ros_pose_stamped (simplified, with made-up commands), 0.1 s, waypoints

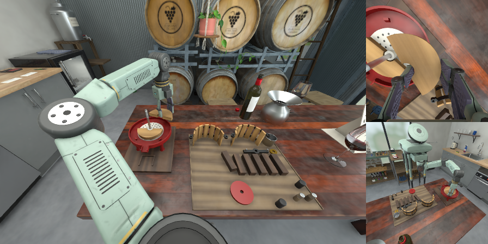R 778 93 177, -1 -1 -100, 70 -72 0, 53. Base. Head 0 40. Camera 241 0 555, 77 0 -64, 0 -100 0
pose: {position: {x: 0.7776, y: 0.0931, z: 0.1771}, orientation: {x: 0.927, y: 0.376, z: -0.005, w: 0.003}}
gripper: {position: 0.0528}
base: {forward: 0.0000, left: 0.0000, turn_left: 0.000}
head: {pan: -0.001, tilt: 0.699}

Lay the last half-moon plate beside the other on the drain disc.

pose: {position: {x: 0.7999, y: 0.1447, z: 0.1796}, orientation: {x: 0.866, y: 0.500, z: -0.001, w: 0.001}}
gripper: {position: 0.0422}
base: {forward: 0.0000, left: 0.0003, turn_left: 0.001}
head: {pan: -0.009, tilt: 0.696}
